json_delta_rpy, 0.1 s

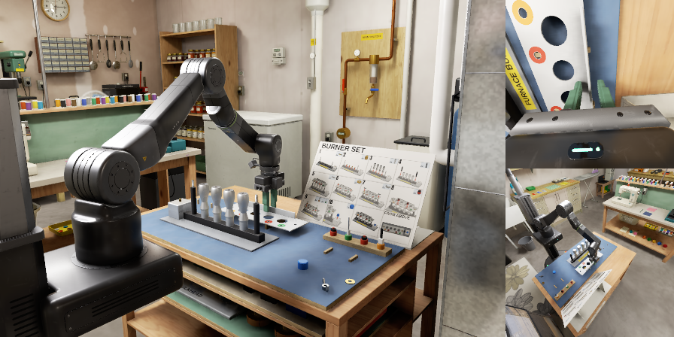R 715 89 53, -1 0 -100, 100 1 -1, 28. Base. Camera -365 -853 524, 71 67 -22, 68 -73 -2

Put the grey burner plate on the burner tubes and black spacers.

{"arm": {"position": {"x": -0.2, "y": 0.0, "z": -0.5}}}
